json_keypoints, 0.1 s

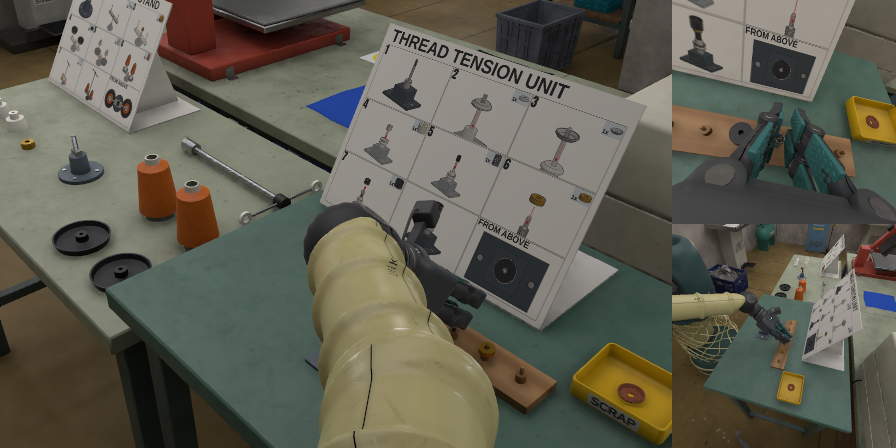R 817 -266 64, 74 -4 -67, -6 -100 -1, 13. Camera 251 -683 620, 56 63 -54, 75 -67 0
{"arm": {"points": [727.9, -261.4, 143.8, 818.3, -250.1, 64.0, 816.3, -282.8, 63.8]}}

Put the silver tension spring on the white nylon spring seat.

{"arm": {"points": [717.3, -256.8, 171.6, 807.6, -246.8, 91.9, 805.9, -276.0, 91.7]}}
